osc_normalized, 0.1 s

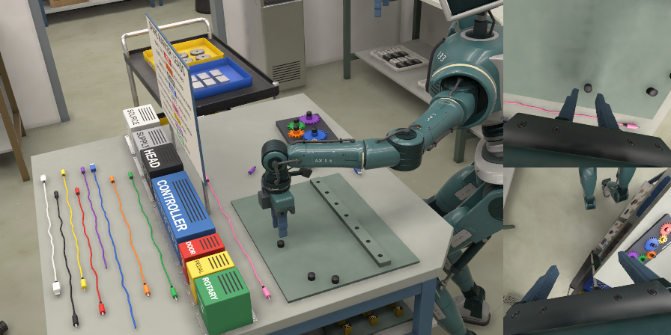R 355 -218 351, 0 0 -100, 0 100 0, 110. L 410 656 65, 0 0 -100, -65 76 -1, 32. Base. Camera -62 1774 986, 37 -77 -52, -92 -38 -8

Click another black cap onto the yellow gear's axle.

[0.000, 0.000, 0.000, 0.000, 0.000, 0.000, -1.00, -0.001, 0.000, -0.020, 0.000, 0.000, 0.000, 0.42, 0.000, 0.000, 0.000]
